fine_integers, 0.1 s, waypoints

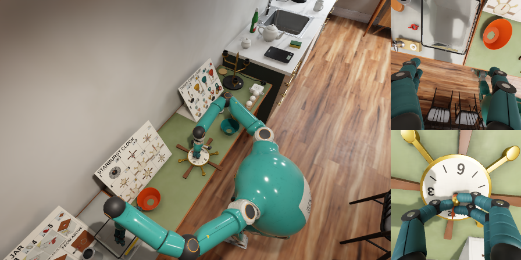R 443 -97 44, 0 1 -100, -6 100 1, 2, tips 0 -12 130, 12 10 131, -12 3 129. L 519 480 291, 0 0 -100, 0 -100 0, 126, tips 0 75 145, 12 -74 147, -12 -74 147. Base. Camera 163 603 1298, 24 -56 -80, -92 -39 0
44337,-9713,4437,-1018,31381,90,166,0,-1242,12958,1151,954,13104,-1152,315,12857,51851,48032,29141,31410,15,6,12610,0,7514,14544,1152,-7405,14655,-1152,-7405,14655,0,0,0

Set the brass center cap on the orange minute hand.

44335,-9709,3646,-1021,31382,84,0,0,-742,12758,1151,-75,12527,-1151,115,12757,51845,47967,29110,31408,10,0,12610,0,7515,14544,1151,-7405,14655,-1151,-7405,14655,-3,12,-1
